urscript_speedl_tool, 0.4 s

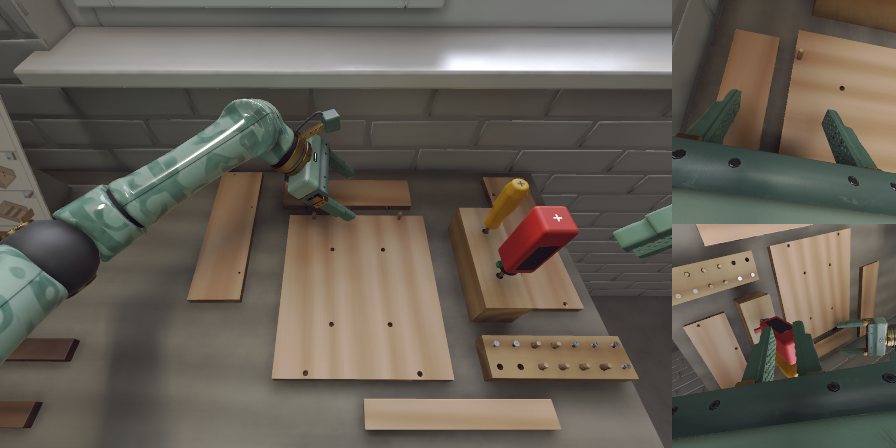R 299 258 161, -50 87 0, -87 -50 -2, 20. L 21 440 379, 67 74 5, -1 8 -100, 88. Base. Head 0 55. Camera 523, 0 82 57, 100 0 0

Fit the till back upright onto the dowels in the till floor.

speedl(in_tool([0.000, 0.000, 0.000, 0.00, 0.00, 0.00]), a=5) # right
rq_move(208) # right
speedl(in_tool([-0.077, -0.070, 0.017, 0.00, 0.00, 0.02]), a=5) # left
rq_move(51) # left
set_base([0.000, 0.000, 0.000])
set_head([0.00, 0.00])
